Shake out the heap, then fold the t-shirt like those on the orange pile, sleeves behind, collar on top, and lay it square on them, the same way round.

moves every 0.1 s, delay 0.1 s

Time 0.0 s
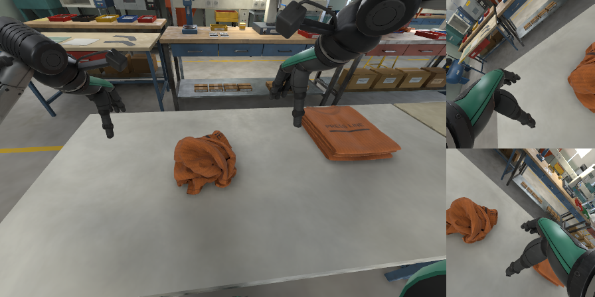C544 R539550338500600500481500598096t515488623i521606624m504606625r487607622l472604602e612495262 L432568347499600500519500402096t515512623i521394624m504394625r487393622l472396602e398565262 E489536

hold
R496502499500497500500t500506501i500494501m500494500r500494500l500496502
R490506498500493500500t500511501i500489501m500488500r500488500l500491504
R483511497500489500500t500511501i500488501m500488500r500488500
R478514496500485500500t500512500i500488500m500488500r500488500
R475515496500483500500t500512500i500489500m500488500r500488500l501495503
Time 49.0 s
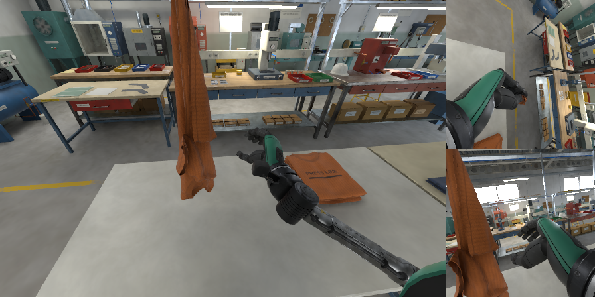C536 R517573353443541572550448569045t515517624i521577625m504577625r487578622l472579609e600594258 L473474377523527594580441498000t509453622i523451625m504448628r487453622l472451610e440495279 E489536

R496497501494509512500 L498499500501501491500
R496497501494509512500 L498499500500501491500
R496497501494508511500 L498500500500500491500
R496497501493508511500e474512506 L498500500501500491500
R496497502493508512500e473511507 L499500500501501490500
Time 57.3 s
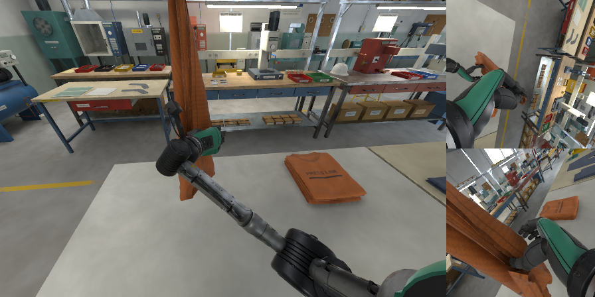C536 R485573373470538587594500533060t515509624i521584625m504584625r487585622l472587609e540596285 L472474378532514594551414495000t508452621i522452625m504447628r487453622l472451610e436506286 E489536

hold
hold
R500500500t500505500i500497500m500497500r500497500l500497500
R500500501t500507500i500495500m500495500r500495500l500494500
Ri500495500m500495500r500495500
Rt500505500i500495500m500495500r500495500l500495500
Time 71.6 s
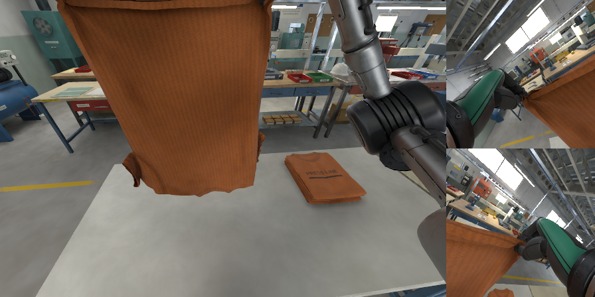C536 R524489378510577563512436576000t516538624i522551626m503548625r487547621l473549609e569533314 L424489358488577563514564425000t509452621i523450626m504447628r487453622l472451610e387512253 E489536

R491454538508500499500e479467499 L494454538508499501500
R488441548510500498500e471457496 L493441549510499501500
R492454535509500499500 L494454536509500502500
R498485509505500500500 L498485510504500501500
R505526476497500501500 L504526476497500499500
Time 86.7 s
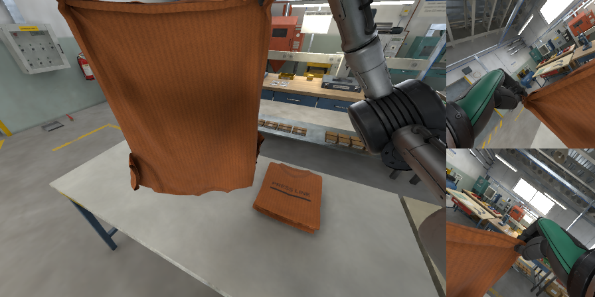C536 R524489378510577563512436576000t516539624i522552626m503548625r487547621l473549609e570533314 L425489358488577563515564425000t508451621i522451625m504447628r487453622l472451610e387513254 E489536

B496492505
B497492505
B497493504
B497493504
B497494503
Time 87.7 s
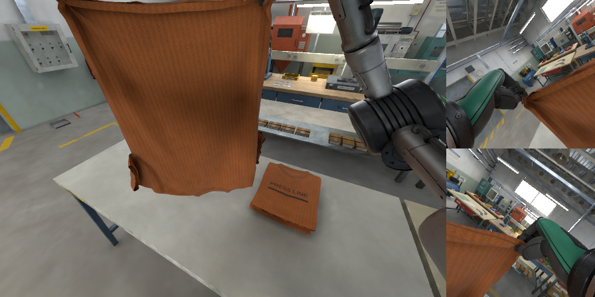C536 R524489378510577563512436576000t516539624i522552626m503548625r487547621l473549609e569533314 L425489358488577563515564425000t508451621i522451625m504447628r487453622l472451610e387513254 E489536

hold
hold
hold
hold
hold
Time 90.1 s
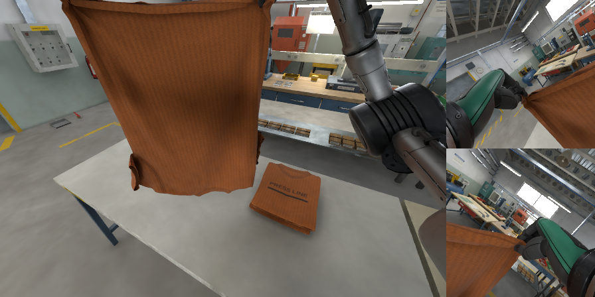C536 R525490386506576565507435575000t516539624i522552626m503548625r487547621l473549609e571535313 L429489357491577564521564426000t508451621i522451625m504447628r487453622l472451610e388512256 E489536

R506503525503494500500 L515501496501497494500
R506503525503493501500 L515501495501497493500
R505504525503493501500 L517501495501497493500
R505505525503493500500 L518501495501497493500t513466477m502520489
R505505525503493500500 L519502495501497493500
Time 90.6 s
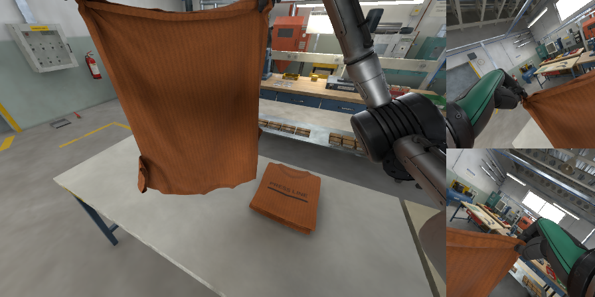C536 R528492400498573568498432573000t516539624i522552626m503548625r487547621l473549609e573538313 L437490355497576565533562429000t508450621i522454624m503446628r487453622l472451610e390511259 E489536

R506505524503493500500 L521503495501497492500t513467478
R505506524503492500500 L522503494501497492500i497519489e508493506
R505506524503492501500 L524503494501497492500t512473481i499510493
R505506522503492501500 L525503493501496492500
R505506520503493501500 L526504494500496492500
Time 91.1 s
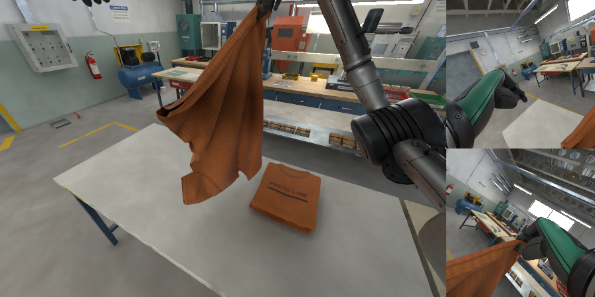C536 R530495413488570570488429569000t516539624i522552626m503548625r487547621l473549609e573540313 L450491352504574567546558433000t508445618i519465619m502443630r487453622l472451610e394509263 E489536

R505507519503494501500 L525504494499497492500t507506504i501488506m502508495r500496500l501497500
R504508518503495501500 L525504494498497492500t507505503i501489505m502509494
R503508516503495501500 L525504494498497493500i501491504l500497500
R502508515503495501500 L525504494499497494500t508496499i500498500m502511494
R503508514503495501500 L525504493499497494500t508486494i500504498m502513493e515493509
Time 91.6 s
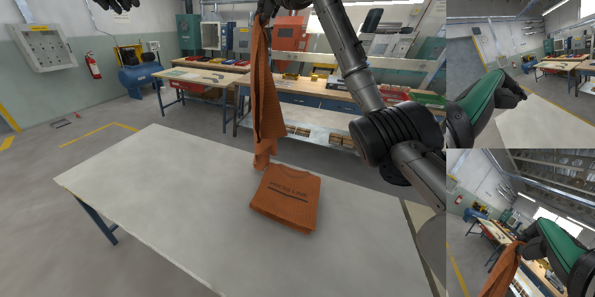C536 R532500422480566572483425564000t516539624i522552626m503548625r487547621l473549609e573541313 L463494349510575566557550435000t509448620i520459622m503443628r487450622l472447610e402506269 E489536

R503508513502495501500 L525505493499498494500t507491496i501501499m501512494e515493508
R503508512502495500500 L525505493499498494500t506499500i501497501m500510495e516494509
R502508511502495500500 L524506494498498494500t504508504i501492503m500508496e517496510
R502508510502495501500 L524505494498497494500e517496510
R502509509502496501500 L525506494499497494500e518496510
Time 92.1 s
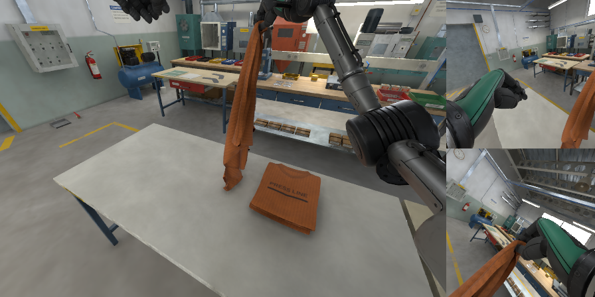C536 R533504429473564572478423560000t516539624i522552626m503548625r487547621l473549609e571540313 L477497346515575564566541437000t510449621i521457622m502444628r487449622l472447610e411503274 E489536

R503508508502496501500 L524505494499498494500i501495502
R503507506502497500500 L520505495499498495500i502495502m501506497
R502504504502498500500 L514503496t503506502
R500502502 L507501497500500499500
L502500498500500499500
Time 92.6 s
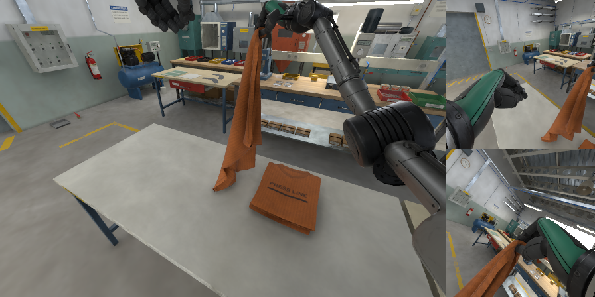C536 R534508432469561573475421556000t516539624i522552626m503548625r487547621l473549609e570541314 L486499344519574564570536438000t511450621i522455623m503445628r487449622l472447610e417502277 E489536

Lm501505498
Lt502505502
hold
Li502497502
Lt501505501
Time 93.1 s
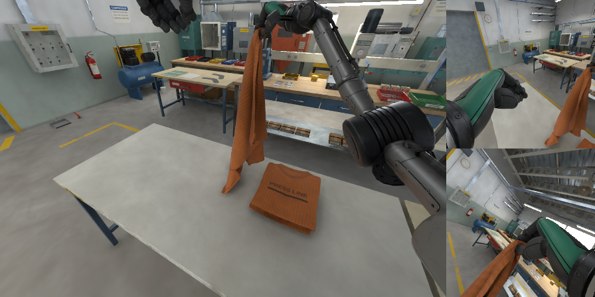C536 R534508432469561573475421556000t516539624i522552626m503548625r487547621l473549609e570541314 L486499344519574564570535438000t511450622i522454623m503445628r487449622l472447610e418502277 E489536

hold
Li500498501m500504498
hold
Li500499500
Lt501503501
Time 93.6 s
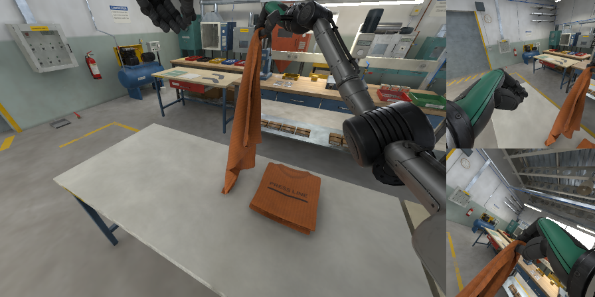C536 R534508432469561573475421556000t516539624i522552626m503548625r487547621l473549609e570541314 L486499344519574564570535438000t511452621i523452625m503446627r487449622l472447610e418502277 E489536

hold
hold
hold
hold
hold
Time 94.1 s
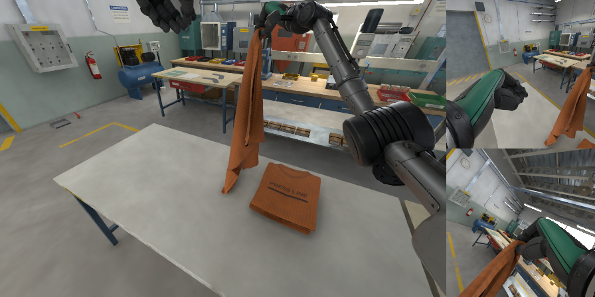C536 R534508432469561573475421556000t516539624i522552626m503548625r487547621l473549609e570541314 L486499344519574564570535438000t511453621i523452624m503447627r487449622l472447610e417502277 E489536

hold
hold
hold
Li500499500
hold
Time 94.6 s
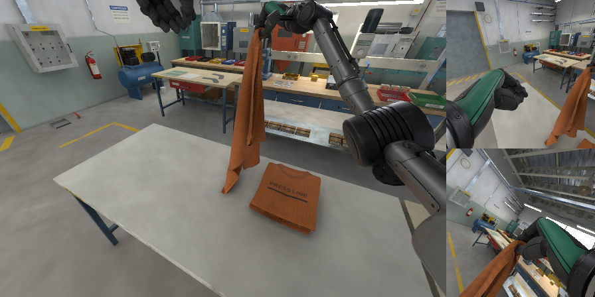C536 R534508432469561573475421556000t516539624i522552626m503548625r487547621l473549609e570541314 L486499344519574564570535438000t511453621i523452624m503447627r487449622l472447610e417502277 E489536

hold
hold
hold
hold
hold
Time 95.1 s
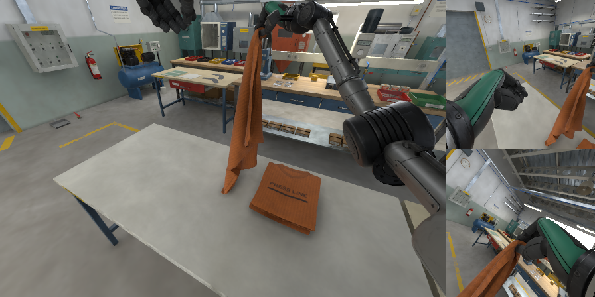C536 R534508432469561573475421556000t516539624i522552626m503548625r487547621l473549609e570541314 L486499344519574564570535438000t511453621i523452624m503447627r487449622l472447610e417502277 E489536

hold
hold
hold
hold
hold
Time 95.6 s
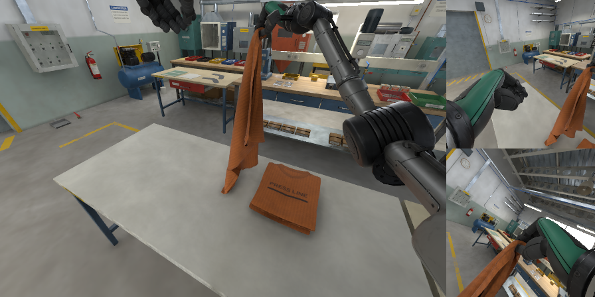C536 R534508432469561573475421556000t516539624i522552626m503548625r487547621l473549609e570541314 L486499344519574564570535438000t511453621i523452624m503447627r487449622l472447610e417502277 E489536

hold
hold
Li499500500
hold
hold
hold
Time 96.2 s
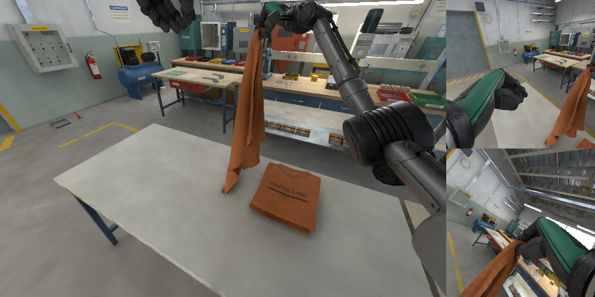C536 R534508432469561573475421556000t516539624i522552626m503548625r487547621l473549609e570541314 L486499344519574564570535438000t511453621i522452624m503447627r487449622l472447610e417502277 E489536

hold
hold
hold
Li501500500
hold
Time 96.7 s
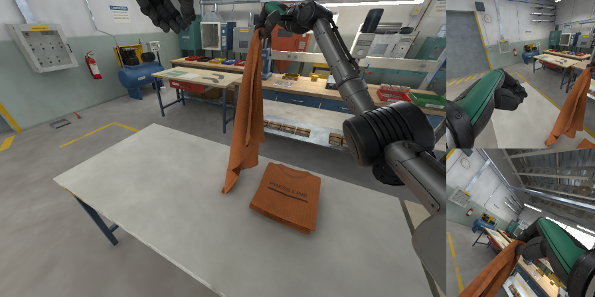C536 R534508432469561573475421556000t516539624i522552626m503548625r487547621l473549609e570541314 L486499344519574564570535438000t511453621i522452624m503447627r487449622l472447610e417502277 E489536

hold
hold
hold
R498495499 L496506502500500499500
R496491498 L492512504501501497500t501509503i501494502m500497500r500494501l499494501
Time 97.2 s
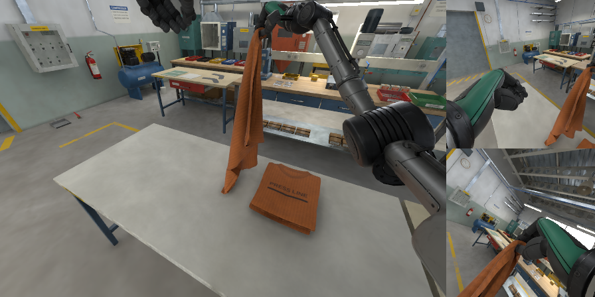C536 R534507432469561573475421556000t516539624i522552626m503548625r487547621l473549609e570540314 L485500344519574564571535438000t511453621i523453624m503447627r487449622l472447610e417503277 E489536

R493487497 L488519506502501495500t500524504i501480504m499481502r500485501l498485502
R491485496 L486523507502501494500t500536502i500465502m499468501r499474501l499473501
R490483496500499500500 L485525508501501494500t501531500m501471499r500473499l501474499e479518496
R491484496 L486525508501502494500i498481498m502485497l502481498
R492484495 L487525508502502494500t502508500r501490499l502491498
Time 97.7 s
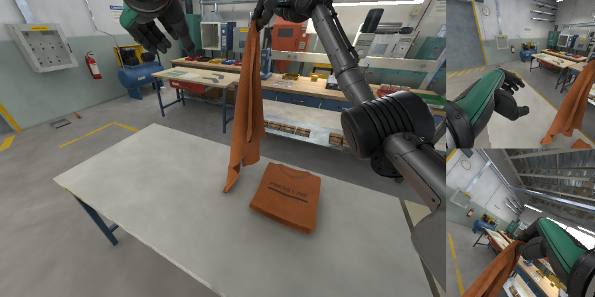C536 R530500431468562572475421556000t516539624i522552626m503548625r487547621l473549609e567535314 L479512349528570566572530438057t512489624i523418626m503415627r487419622l472417610e407512276 E489536

R491485495 L488525508502501494500
R490486495 L488525508502501493500t501500500
R489487495 L488526508502501493500i499500500
R489487494 L488527508502502493500t501499500e485519492
R488488494 L489527508502502494500e486516491
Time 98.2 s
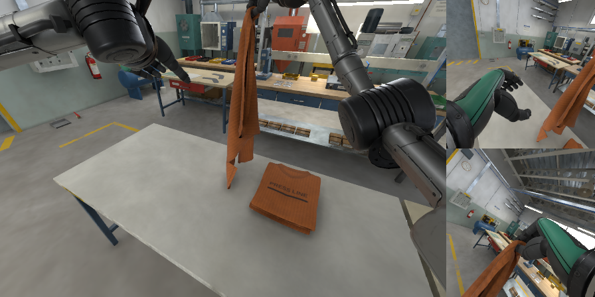C536 R524493428468561572475421556000t516539624i522552626m503548625r487547621l473549609e564531314 L473525353538563567574523437061t514491624i522415625m504415626r488416622l473413609e398523273 E489536

R488489494 L490527507502501494500t501500500i499500500m500501499
R488489494 L491527507501501493500
R488490494 L492527508501501493500
R487491493 L492527508502502493500
R486491493 L493528507502502493500
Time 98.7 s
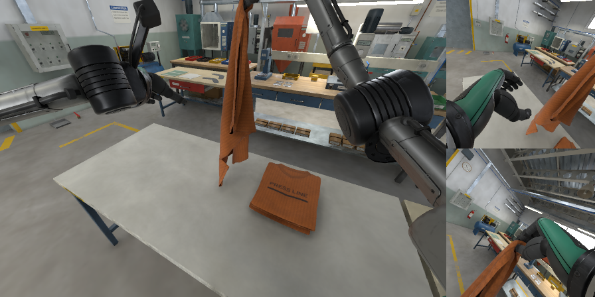C536 R518488425468561572475421556000t516539624i522552626m503548625r487547621l473549609e561529314 L469540358547556568574516435060t515491624i521415625m504416625r488416622l473413609e392534269 E489536

R486491493 L493528507502501493500e491518491
R485491492e497495499 L494528508502501493500e493515492
R484492491e497496500 L494528508502501493500e494516493
R484493491e495497500 L495528508502501493500e496517493
R483493492e494497500 L495528508502502493500e495516493
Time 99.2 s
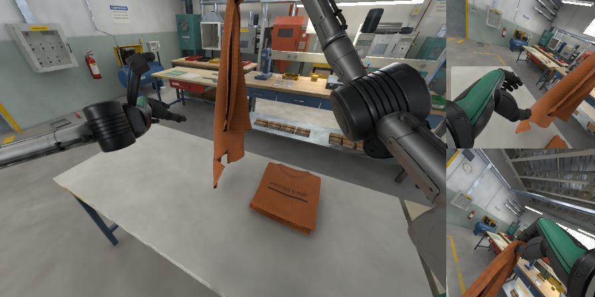C536 R509484422468561572475421556000t516539624i522552626m503548625r487547621l473549609e559527314 L466555362555548568574509434060t515491624i521415625m504416625r488416622l473413609e389543265 E489536

R482494491 L495529508502502493500
R482494490 L495528508503501493500
R482495490 L497528508502501493500
R482496490 L498527508502501493500
R485497492 L499522506502501494500e503523496
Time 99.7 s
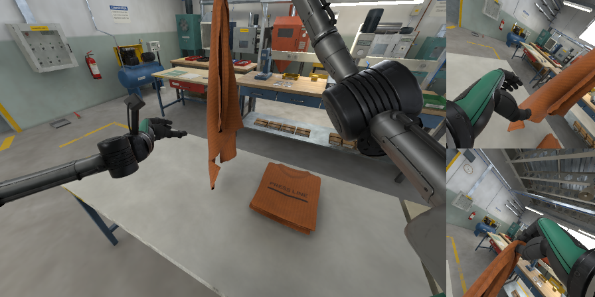C536 R500482417468561572475421556000t516539624i522552626m503548625r487547621l473549609e556526314 L464570367563537568573502432060t515491624i521415625m504416625r488416622l473413609e388553263 E489536

R489498494 L499516504501501496500e503523495
R494498496 L499509502
hold
hold
hold
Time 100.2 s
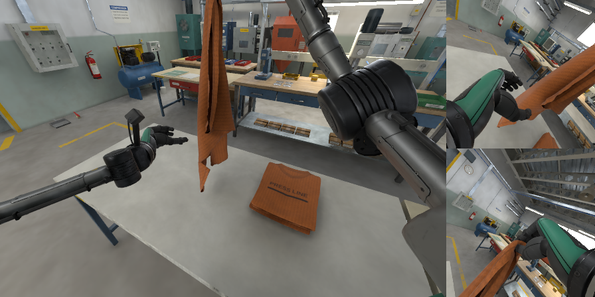C536 R497481416468561572475421556000t516539624i522552626m503548625r487547621l473549609e554526314 L464574368565535568572500431060t515491624i521415625m504416625r488416622l473413609e389559262 E489536

hold
L500499500
hold
hold
hold
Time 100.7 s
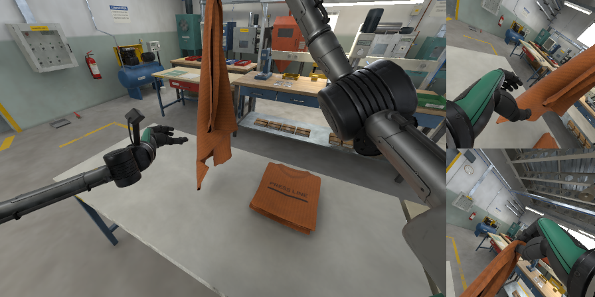C536 R497481416468561572475421556000t516539624i522552626m503548625r487547621l473549609e554526314 L464574368565535568572500431060t515491624i521415625m504416625r488416622l473413609e389558262 E489536

hold
hold
hold
hold
hold
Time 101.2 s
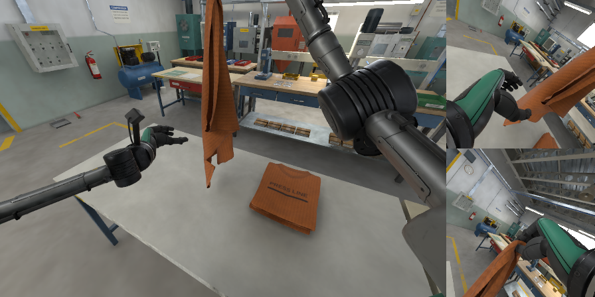C536 R497481416468561572475421556000t516539624i522552626m503548625r487547621l473549609e554526314 L464574368565535568572500431060t515491624i521415625m504416625r488416622l473413609e389558262 E489536

hold
hold
hold
hold
hold
